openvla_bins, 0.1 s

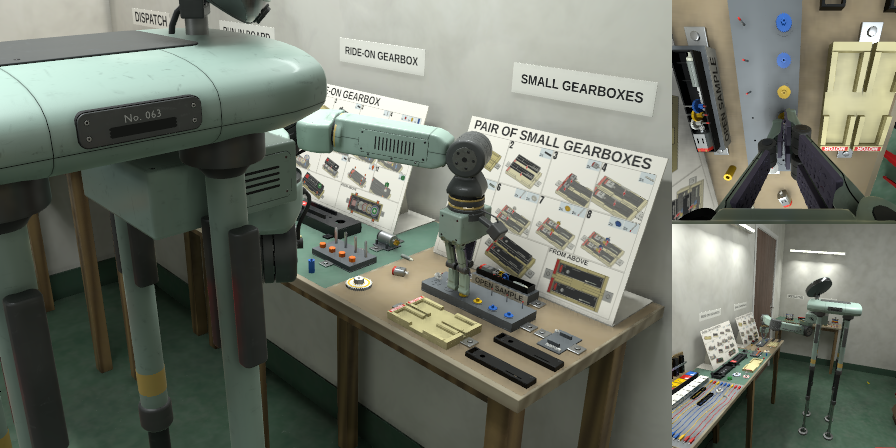R 231 108 1297, 1 93 38, -77 25 -59, 0. Base. Camera 628, -1 -93 -37

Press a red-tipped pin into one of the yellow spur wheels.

128 125 127 128 128 128 0 128 128 128
